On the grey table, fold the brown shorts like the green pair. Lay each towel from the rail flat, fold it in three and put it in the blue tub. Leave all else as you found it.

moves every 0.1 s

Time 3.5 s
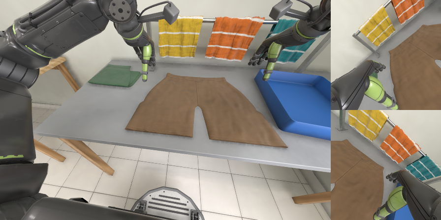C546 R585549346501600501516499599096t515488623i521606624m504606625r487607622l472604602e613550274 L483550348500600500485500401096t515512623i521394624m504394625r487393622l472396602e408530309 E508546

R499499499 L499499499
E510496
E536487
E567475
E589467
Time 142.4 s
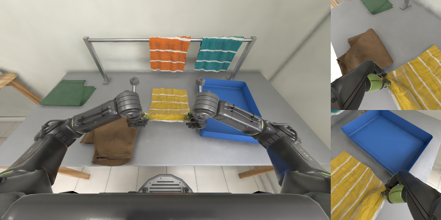C552 R525616324449581529586549515000t516542625i522552626m506547625r487547622l472549610e594593288 L474616325553581527585451481000t516456625i523445627m503457623r487453621l473452610e403592292 E500552

R501514474495500498500e504499497 L499514474495499502500e496499498
R501515475495501498500e503502495 L498515474495500502500e497502495
R501517474495500499500e503506492 L498517475495500501500
R501518475495500500500e503511489 L497518476496500500500
R502518479496500500500e502513487 L498518479497500500500e498515486
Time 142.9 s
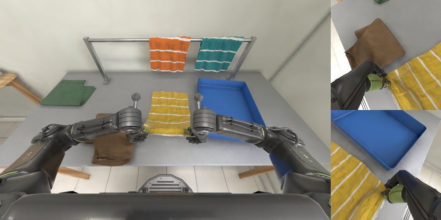C552 R525626310450584522586549510000t516542625i522551626m506547625r487547622l472549610e596595284 L474626311551584520586451486000t516456625i523445627m503457623r487453621l473452610e401595288 E500552

R502517483497500499500e502512487 L498517483497500501500e500515486
R502514488498500499500 L499514488498500501500e500511489
R502511493 L499511493
R502506497 L499505497499500500500
L498501499
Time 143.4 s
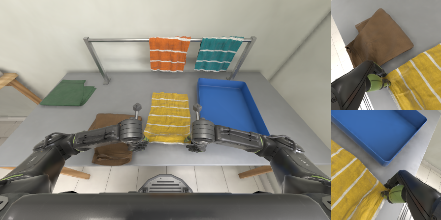C552 R525633304450584519587549509000t516542625i522551626m506547625r487547622l472549610e596600279 L474633306551584517586451487000t516456625i523445627m503457623r487453621l473452610e401601284 E500552

hold
hold
R500499499500500500500 L500499499500500500500
hold
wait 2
R500499499 L500499499500500500500
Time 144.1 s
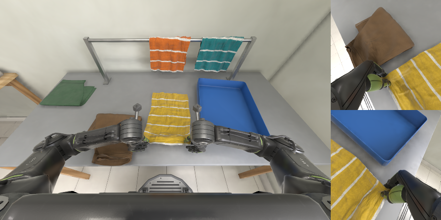C552 R525633304450584519587549509000t516542625i522551626m506547625r487547622l472549610e596600279 L474633305551584516586450487000t516456625i523445627m503457623r487453621l473452610e401601283 E500552

hold
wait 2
Lt504460478i495528487
R501498501t503532483i497481491m499492495r500502500l500502500 L499498502t503465482i496525489m501503498r500498500l499498500
R502498502t501514493i499498498m499503498r500508500l499507500 L498498503501499501500t500487494i498507497m500494501r500492501l499494500
Rt499493499i499509500m499512501r500514500l499518501 L498498502502499501500t499509499i498495498m500483502r500486500l499484500
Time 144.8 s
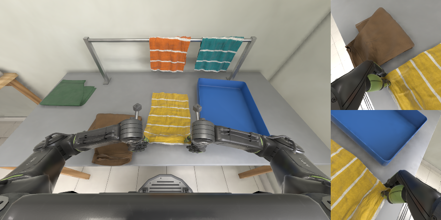C552 R525633304450584519586549509000t516543624i522554626m504549624r487552622l472553610e596600279 L474633305551585517586451488000t516456625i522444627m504455623r487448622l472448609e401601283 E500552

R501499501t499486500i499514500m500515500l500513500 Lt499513500i499494498m500481503l500483501
R500499500501501499500t499484501i499513499m500516501r501508499 L499499500t499517499i499490498m501483502r500492499l500489500
Rt499490501i500507499m500509500r500506500l501504499 L501499499501500500500t499513499i499491499m501488501r500494500l501495499
R498499499501500500500t500497500i500501499m500503500r500504500 Lt500505499i500496500m501496500
Ri500498500 L501499499501500500500
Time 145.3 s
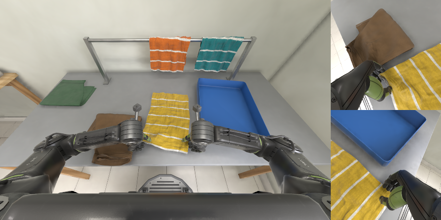C552 R525633304451585520587548509022t515528624i521566625m504565625r487565622l472567609e596600279 L474633305550585518586451487024t515473624i521434625m504433625r487435621l473433609e401601283 E500552

Rt500501500 Lt500498501i500502501m500502500
R500500499 Lt500499501
Li500501500
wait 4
L501499499
hold
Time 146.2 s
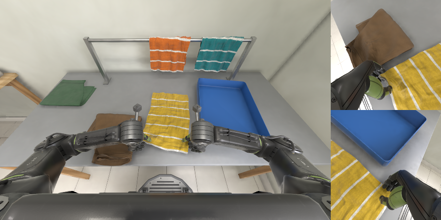C552 R525633304451585520587549509021t515529624i521564625m504565625r487565622l472567609e596600279 L474633305550584519586451487021t515471625i521435625m504435625r487435621l473433609e402601283 E500552

hold
hold
R507498500501499502500t500499500i500501500m500501500r500501500 L493498501501501498500i500499500r500499500l500499500
R513496502502498504500i500502500l500501500 L486497502502501496500t500501500m500499500
R516494503503497504500r500501500 L483495503502503496500r500499500
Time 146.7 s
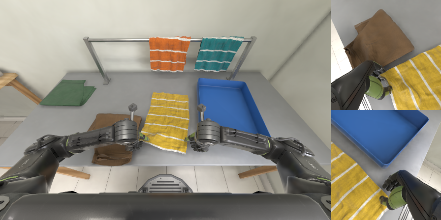C552 R528633305447582521585551512022t515528624i521566625m504566625r487566622l472568609e600598276 L470633306554582519584448485022t515472625i521434625m504435625r487434622l473432609e397600281 E500552

R517492505503494504500t500499500m500501500r500501500l500502500 L484492506502507496500t500502500i500499500m500498500r500499500l500499500
R514488509501489502500r500501500 L486487509502511498500t500501500r500499500
R510483512501485500500t500498500i500501500m500501500r500502500 L489483512501515500500t500501500i500499500r500498500l500498500
R507481514501483499500t500499500r500501500 L493481514500518501500i500499500r500499500
R506480514500482499500t500498500i500501500m500502500r500501500l500501500 L494480514500518501500t500501500i500498500m500499500r500499500
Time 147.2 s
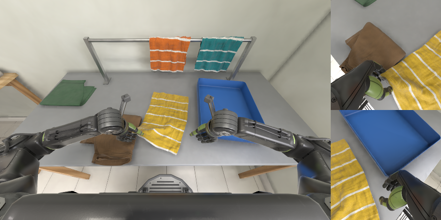C552 R535625311442581509578552534025t515526624i521567625m504567625r487568622l472569609e611588272 L464625312558581506577448463025t515473625i521433625m504433625r487432622l473430609e386590278 E500552

R506481514501482498500t500499500i500501500 L495481514501517502500i500499500r500499500
R505484513502483497500t500499500i500501500r500501500l500502500 L496483513503516503500t500502500i500499500m500499500l500499500
R504486512505486495500i500501500r500501500 L496486511506514505500r500499500
R503487510509487493500t500499500i500502500m501501500r500502500 L497488510508513507500i500499500m500499500r500499500l500498500
R502489509510488491500i500501500r500501500 L498489509510512509500
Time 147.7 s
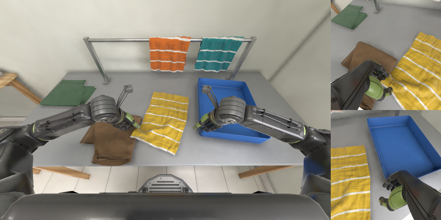C552 R537617317450587500570540559028t515525624i521569625m504569625r487570622l472571609e613582275 L462617319550586498567460438029t515475625i521431625m504432625r487431622l473429609e384583281 E500552

R502489509510488491500t500498500i500501500m500502500r500501500l500501500 L498489509511512509500t500501500i500498500m500498500r500499500
R502490509510488492500i500501500m500501500 L498489509510512508500i500499500r500499500
R502490509510488492500m500501500r500501500l500502500 L498490509510512508500t500502500i500499500r500498500l500499500
R502491508510488491500i500501500 L498491509510512509500r500499500
R502492509510489491500t501499500i500501500m500501500r500502500 L498492509510511509500i500499500m500499500r500499500l500498500
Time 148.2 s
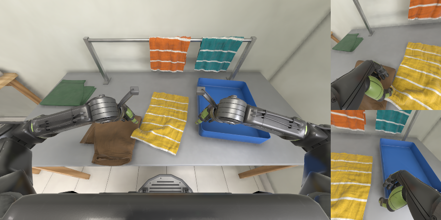C552 R539612323465593507558516580031t514524624i521570625m504570625r487571622l472573609e613579277 L460612325535593506555484418032t514477624i521430625m504430625r487429622l472427609e384579283 E500552

R502492510510489492500i500501500r500501500 L499492510510511508500i500499500r500499500
R502493510510488492500t500498500i500502500m500502500r500501500l501501500 L498493510510512508500t501502500i500498500m500498500
R501493511510488492500i500501500r500501500 L498493511510512508500m500499500r500499500
R502494511510488492500t500498500i500501500l500502500 L498494511510512508500m500499500r500499500l500499500
R503494513508487492500r500501500l500501500 L497494513508513508500t500501500e494490497
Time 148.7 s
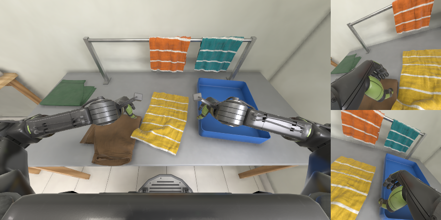C552 R541609330478596518539492592035t515522624i521572625m504572625r487572622l473575609e614576276 L459609332523596517535508407036t515479624i521428625m504428625r487428622l472426609e383577283 E500552

R503495515505486493500i500501500m500501500r500501500l500501500 L497495515505514507500t500501500i500499500m500499500r500499500l500498500
R503495519502485493500t500499500i500501500l500501500 L497495519502515507500r500499500
R504496521499485493500t500499500i500502500m500502500r500502500e504487501 L496496521499515507500t500501500i500498500m500498500r500498500
R504495523499484493500t500499500i500501500m500501500r500501500l500501500 L496495523499516507500t500501500i500499500m500499500
R504495524499484493500t500498500i500501500m500501500r500501500l500501500 L496495524499516507500t500502500i500499500m500499500l500499500
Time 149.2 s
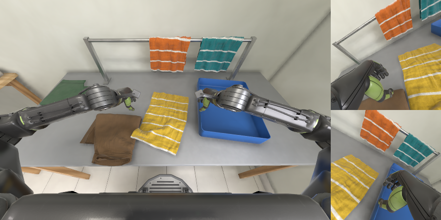C552 R544607342487598513509488599038t515520624i521574625m504574625r487574622l472576609e616571276 L457607343514598513505512401038t515480624i521426625m504426625r487425622l472424609e381571282 E500552

R504496523499486494500i500501500r500501500l500501500 L496496523499514506500m500499500
R503496521499487495500m500501500l500502500 L497496522499513505500i500499500r500499500l500498500
R502497517499490496500i500501500 L498497517499510504500m500499500l500499500
R502498512500493497500l500501500 L498498511500507503500
R501498505500496499500 L499498505500504502500
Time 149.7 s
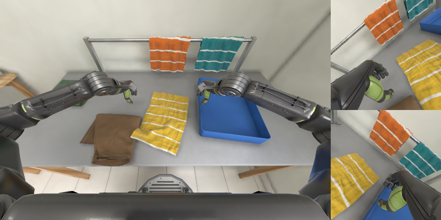C552 R546606351493599509489490599041t515519624i521575625m504575625r487575622l472578609e615568279 L455606353507599509484510402041t515481624i521425625m504425625r487425622l472422609e382568285 E500552

hold
L500499499
R500499499
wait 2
R500500499
R500501499500500499500
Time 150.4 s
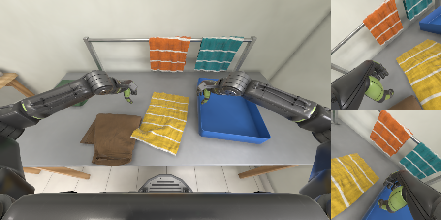C552 R546606351493599509488490599041t515519624i521575625m504575625r487575622l472578609e615568279 L455606353507599508484509402041t515481624i521425625m504425625r487425622l472422609e382568285 E500552

hold
hold
hold
B504500500
B514499499
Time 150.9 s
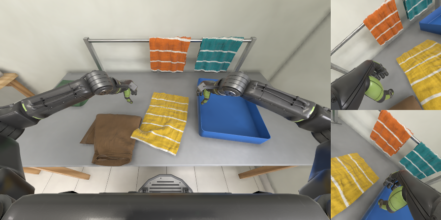C552 R546606352494599509488490599041t515519624i521575625m504575625r487575622l472578609e615568280 L455606354507599509484510402041t515481624i521425625m504425625r487425622l472422609e382568286 E500552

B527498498
L501501504500500500500 B534498498
L501502505 B533499498
B524499499
hold
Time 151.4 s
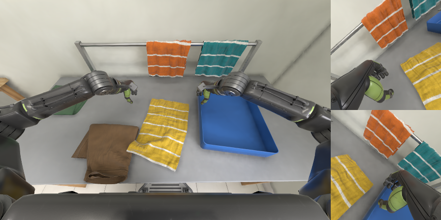C553 R545607350493599508488492599041t515519624i521575625m504575625r487575622l472578609e614568276 L455607352507599508484509402041t515481624i521425625m504425625r487425622l472422609e382568282 E500552

hold
hold
hold
hold
hold
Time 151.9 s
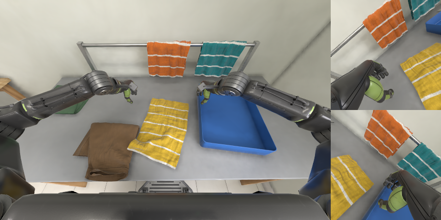C552 R546606352494599509488491599041t515519624i521575625m504575625r487575622l472578609e615568280 L455606354507599509484510402041t515481624i521425625m504425625r487425622l472422609e382568286 E500552

hold
hold
hold
hold
R497499503t500505500i500495500m500495500r500495500l500495500 L505502503500502500500t500498500i500502500m500502500r500505500l500505500
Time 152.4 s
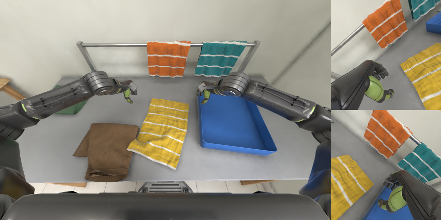C552 R545606352494599509488490599041t515519624i521575625m504575625r487575622l472578609e615568279 L456606354507599509484510402041t515481624i521425625m504425625r487425622l472423609e382568285 E500552

R493500507499499499500 L511505508499504501500t501490498i500505499m500503499
R489502510499498499500t500501500i499500500m500501500 L517509513499506501500t500496500i500505500m500505500
R486503512499498499500t501508499i500497500m500499500 L521510515499508501500t501489498i500505499m500503499
R485504513498498498500t500499500i500499500m499500500 L523513516499510502500t499502501i500501501m500502501
R484506513498498498500t501506499i500496500m500497500 L524514517499511502500t500492498i500504499m500502499
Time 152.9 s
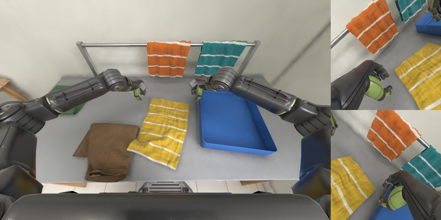C552 R539608358496600505485494599030t515525624i521570625m504571625r487570622l472573609e608570286 L466612361505600505469507405028t515473624i521431625m504430625r487429622l472427609e390571293 E500552

R484509512499498499500t500498500i500499500 L522515516499511502500t499505501i500499500m500501500
R485511511499497499500i500501500 L521515516499511502500
R487513510498497498500i500501500 L519516514499511502500i500497501m500499501
R489514508498498498500 L518516512499511502500
R490515506499498499500 L515517511499511502500
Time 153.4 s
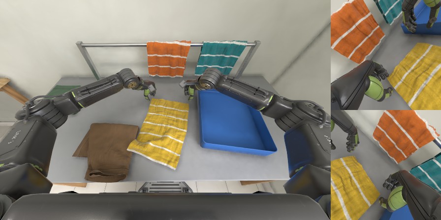C552 R532616364499600501480498598030t515524624i521570625m504570625r487570622l472573609e600573293 L477622369502600501449502414032t515476624i521430626m504430626r487429622l472427609e402574300 E500552

R491516505499498499500 L513517510499511501500
R493517503499498499500 L511518508499509501500
R494519501500498499500 L509518507500506501500e515504506
R495523500 L507518506500504500500
R496526500500499500500 L506517506501503500500
